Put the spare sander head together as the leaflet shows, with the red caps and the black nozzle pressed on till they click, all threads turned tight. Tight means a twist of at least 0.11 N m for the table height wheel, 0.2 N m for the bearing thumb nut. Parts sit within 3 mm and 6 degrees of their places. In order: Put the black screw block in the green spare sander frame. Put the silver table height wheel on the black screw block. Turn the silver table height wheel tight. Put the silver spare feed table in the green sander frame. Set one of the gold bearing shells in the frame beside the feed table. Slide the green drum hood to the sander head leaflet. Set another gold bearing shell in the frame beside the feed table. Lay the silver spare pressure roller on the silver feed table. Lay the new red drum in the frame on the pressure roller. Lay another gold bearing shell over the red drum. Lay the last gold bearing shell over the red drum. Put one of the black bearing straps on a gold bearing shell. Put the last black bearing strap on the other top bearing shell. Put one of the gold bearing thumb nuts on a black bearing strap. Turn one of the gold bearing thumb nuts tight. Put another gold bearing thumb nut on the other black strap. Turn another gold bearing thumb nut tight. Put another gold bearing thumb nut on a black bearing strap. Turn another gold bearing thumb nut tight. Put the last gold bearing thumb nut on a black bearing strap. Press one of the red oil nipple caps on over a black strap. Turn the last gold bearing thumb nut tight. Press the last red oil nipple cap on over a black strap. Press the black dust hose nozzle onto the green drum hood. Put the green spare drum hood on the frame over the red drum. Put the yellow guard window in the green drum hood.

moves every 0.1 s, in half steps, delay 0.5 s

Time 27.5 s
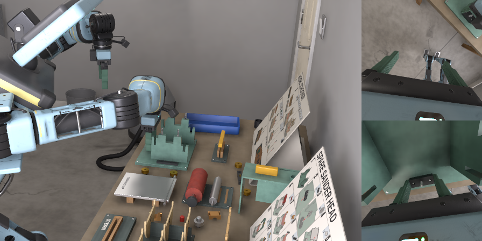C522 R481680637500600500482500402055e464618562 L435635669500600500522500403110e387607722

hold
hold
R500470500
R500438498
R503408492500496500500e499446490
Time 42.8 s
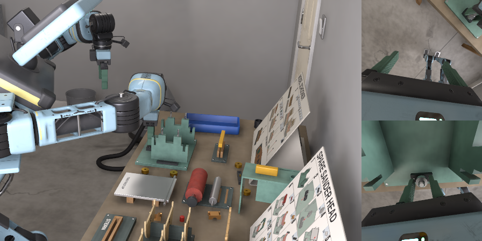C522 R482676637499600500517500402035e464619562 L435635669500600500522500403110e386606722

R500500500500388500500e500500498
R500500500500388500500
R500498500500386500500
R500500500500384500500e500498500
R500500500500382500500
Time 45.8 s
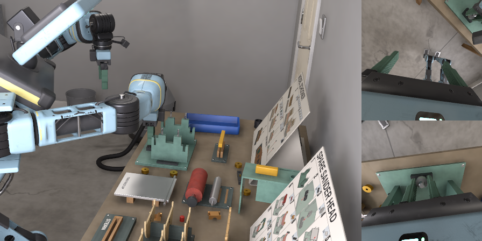C522 R481676637500600500529500596026e464621562 L435635669500600500522500403110e386606722

R500500498498614500500
R500500496500612500500e504498498
R500500496500612500500
R500500498498612500500
R500500498498614500500e498492504
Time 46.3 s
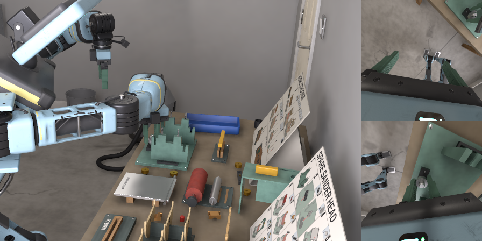C522 R482676637499600500599501517026e464620562 L435635669500600500522500402110e386606722

R500500498498614498500
R500500498500612498500
R500500498500612500500
R500500498500614500500e500494502
R500500498498614500500
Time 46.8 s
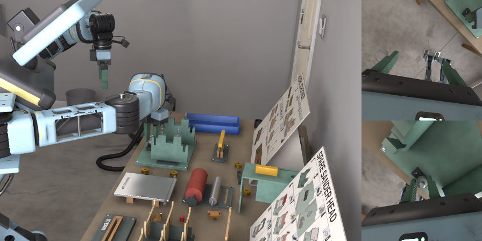C522 R482676637499600500563501422026e464620562 L435635669500600500522500403110e387606722

R500498498498612500500
R500500498500612500500e502496498
R500500498500612498500
R500500498500612498500
R500498500500580500500
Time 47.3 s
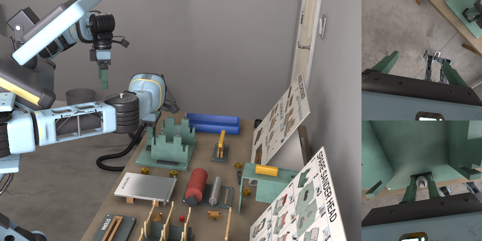C522 R482676637499600500453499412026e464619562 L435635669500600500522500402110e386606722

R500498500500534500500
hold
hold
R500500500500500500500
hold
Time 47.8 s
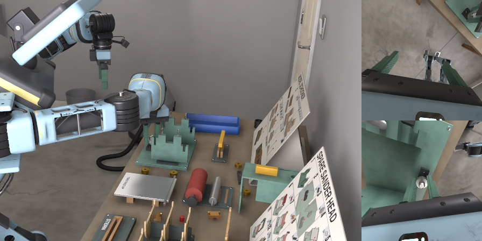C522 R482676637500600500401500484025e464619562 L435635669500600500522500403110e387606722

R500500500500500500515
R500498500500500500510
hold
R500500500
R500502500500486500500
R500502500500444500500e500496500
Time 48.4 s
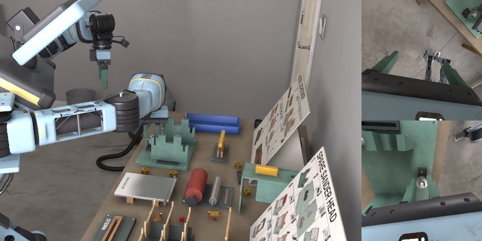C522 R482676637499600500400499492026e464619562 L435635669500600500522500403110e387606722

R500500500500404500500
R500498500500388500500
R500500500500388500500e500500502
R500500500500388502500
R500500500500386502500
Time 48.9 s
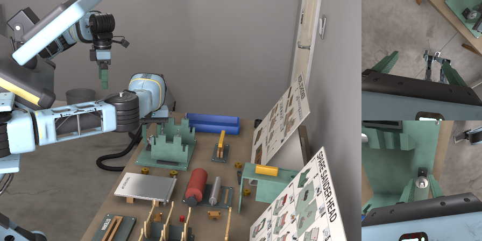C522 R482676637500600500403499474035e464619562 L435635669500600500522500403110e387606722

R500502500500386500500
R500500500500388500500e500500500
R500498500500388500500
R500498500500388500500
R500500500500388500500e498498504
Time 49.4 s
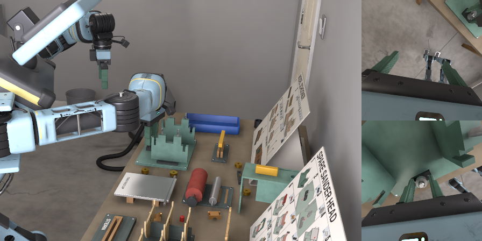C522 R482676637499600500476500403035e464620562 L435635669500600500522500402110e387606722

R500502500500388500500
R500500500500386500500
R500502500498386502500e498500500
R500500500500388500500
R500498500500388500500
